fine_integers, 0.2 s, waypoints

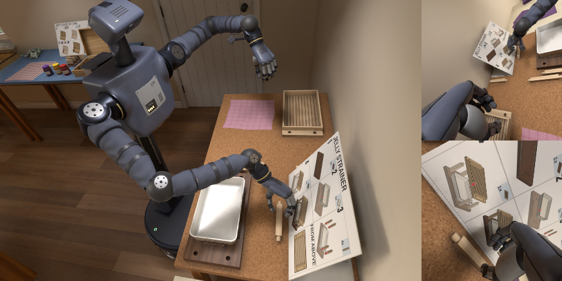R 676 -97 66, 14 -45 -88, 95 30 0, 34, tips 15 23 124, 21 71 125, 4 71 125, -13 72 122, -27 74 109. L 440 349 310, 0 0 -100, -82 57 0, 23, tips 15 -28 124, 21 -66 125, 4 -66 125, -13 -66 122, -27 -68 109. Base. Camera 822 -583 917, -45 57 -68, 86 49 -16
67559,-9686,6570,16044,21910,-4023,3376,1496,2253,12425,2127,7130,12520,397,7130,12523,-1292,7151,12193,-2741,7365,10929,44019,34938,31026,-14612,27792,-59,2276,1480,-2804,12437,2076,-6550,12522,441,-6610,12499,-1297,-6602,12183,-2729,-6837,10940,0,0,0

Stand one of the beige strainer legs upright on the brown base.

67572,-9672,5855,16044,21909,-4024,3399,1514,2274,12423,2124,7134,12518,399,7134,12520,-1289,7155,12190,-2732,7425,10926,44024,34945,31026,-14594,27792,-47,2258,1478,-2810,12440,2068,-6484,12521,444,-6616,12496,-1295,-6539,12176,-2728,-6853,10942,-2,1,-1
